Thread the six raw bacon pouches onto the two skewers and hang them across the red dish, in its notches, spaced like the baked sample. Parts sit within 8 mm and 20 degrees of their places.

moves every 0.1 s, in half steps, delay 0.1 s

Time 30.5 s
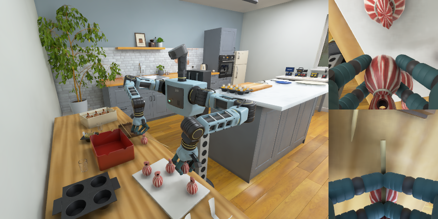C519 R457622483501600499570500572000t519494609i519506609m481506609r481495608e433545553 L519613394490597524407500463026t519522631i519479631m481480630r481519631e590560421

L502460646500460500500e555528535
L502492656502460502500i500511496
L502522656504460501500m500510497
L502554633504464501500
L502582595504470499500
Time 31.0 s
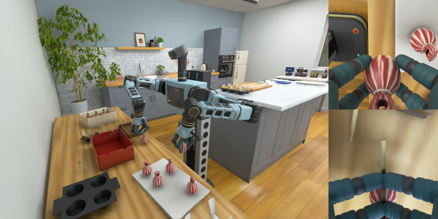C519 R457622483501600499570500572000t519494609i519506609m481506609r481495608e433546553 L519607424483597519423499437025t519521630i519480630m481480630r481518630e603566430

L503594556502480500500
L503588528e508506509
L502564512
L501536506
hold
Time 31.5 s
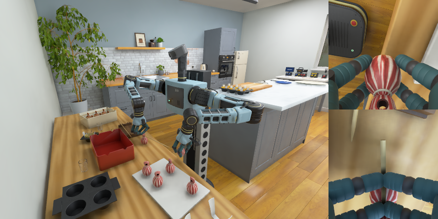C519 R457622483501600499570500572000t519494609i519506609m481506609r481495608e433545553 L519623433482597518430500428025t519521630i519480630m481480630r481518630e605567432

hold
hold
hold
L487502498
L475506494500500498500
L462510492
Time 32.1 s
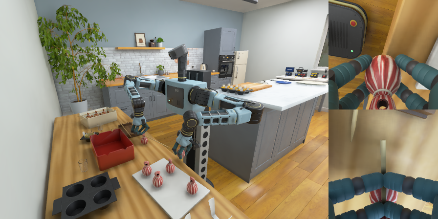C519 R457622483501600499570500572000t519494609i519506609m481506609r481495608e433545553 L518625433481597518430500428025t519521630i519480630m481480630r481518630e604566431

L456512493
L460510501500498498500
L465506508
L470502517
L473500523
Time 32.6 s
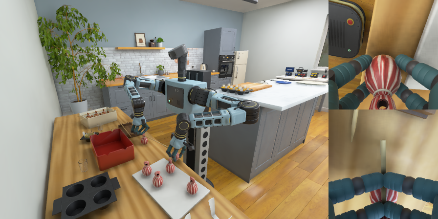C519 R457622483501600499570500572000t519494609i519506609m481506609r481495608e433545553 L510627432483597518431501428025t519521630i519480630m481480630r481518630e595563424

L472498529
L471498531
L466498536
L460500541
L453500549
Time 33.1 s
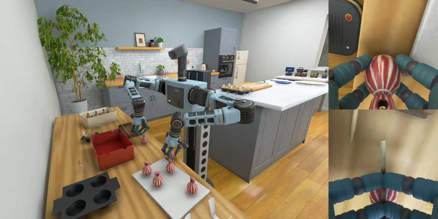C519 R457622483501600499570500572000t519494609i519506609m481506609r481495608e433545553 L504627437483597517431501428025t519521630i519480630m481480630r481518630e589561421

L446500554
L440500563e409474475
L433500570
L428500575
L426500576
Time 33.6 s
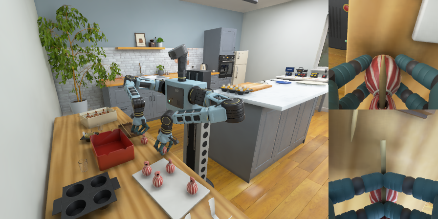C519 R457622483501600499570500572000t519494609i519506609m481506609r481495608e433546553 L493628449483597517431501428025t519521630i519480630m481480630r481518630e572557415

L431500573
L438500565
L450498551
L464500539t499494498i500508497m500507498r500493498
L480500524t500498499i500503499m500502499r500498499
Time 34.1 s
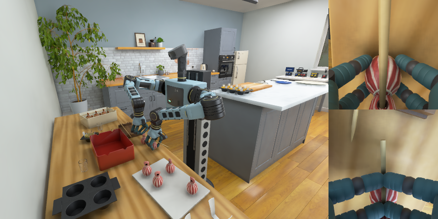C519 R457622483501600499570500572000t519494609i519506609m481506609r481495608e433545553 L478628463484597517431501428025t519521630i519480630m481480630r481518630e548554415

L492500512t500501500i500499500m500499500r500501500
Lt500503500i500497500m500497500r500503500
L500498502t500505500i500495500m500495500r500505500
Lt500508500i500493500m500491500r500511500
Lt500506500i500494500r500509500
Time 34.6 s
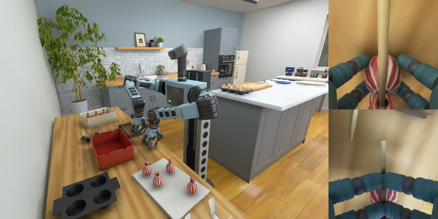C519 R457622483501600499570500572000t519494609i519506609m481506609r481495608e433546553 L476628465483597518431501428032t519525630i519476631m481477631r481521631e547554415

Rt500508495i500486486m500486487 Lt500503500m500496500r500506500
Lr500502500
Lt499500501
hold
hold
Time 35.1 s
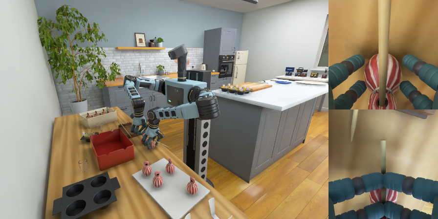C519 R457622483501600499570500572000t519495609i519506609m481506609r481495608e433546553 L476628465483597518431501428043t519530631i519470630m481471631r481529631e547554415

L506474497
L509444492500502500500e524474498
L514402489500504500500
L515378481500508500500
L518386448500518500500i500500501
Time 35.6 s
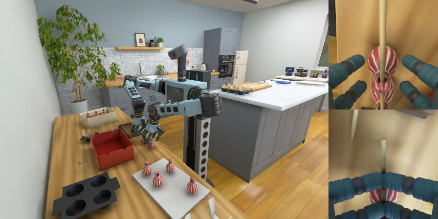C519 R457622483501600499570500572000t519495609i519506609m481506609r481495608e433545553 L478616463483597518430501429043t518530631i519470630m481471631r481529631e552549415

L519412408500528500500
L521448371500536500500
L523474352500538500500
L524490342500540500500
L523496340500540500500e524512500
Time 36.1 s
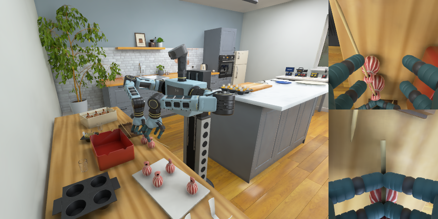C519 R457622483501600499570500572000t519495609i519506609m481506609r481495608e433545553 L481604441486597522417500445044t518530631i519470631m481471631r481529631e563550414

L523500340498540500500e508502501
L525500337498540500500
L525500337498538500500
L525500339498536500500
L525502348498526500500
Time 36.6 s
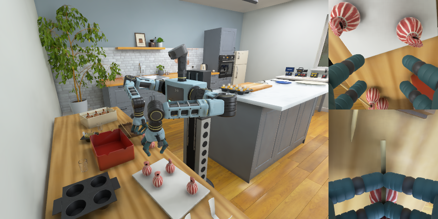C519 R457622483501600499570500572000t519495609i519506609m481506609r481495608e433545553 L486604408492596526404500470044t518530631i519470631m481471631r481529631e565551414

L523504360496516501500
L519512387
L514520416
L510518450
hold
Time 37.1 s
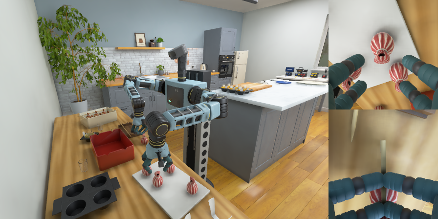C519 R457622483501600499570500572000t519495609i519506609m481506609r481495608e433545553 L490606382494596526402500480044t518530631i519470631m481471631r481529631e555553414

hold
hold
hold
L501518508500494500500
L502538514500490500500
